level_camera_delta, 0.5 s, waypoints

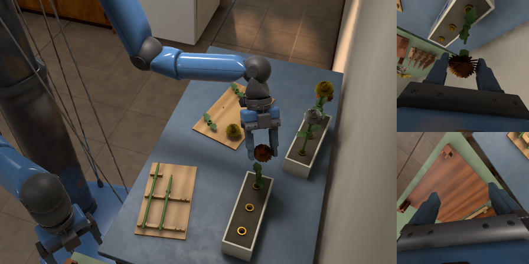R -278 838 388, 5 100 -5, 80 -1 61, 94. L 169 829 661, 10 81 -57, 98 0 18, 53. Base. Camera 1048, 0 75 66, 100 0 0

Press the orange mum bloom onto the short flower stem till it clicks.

R501500499500500501500 L500518498501499500493 B500500500
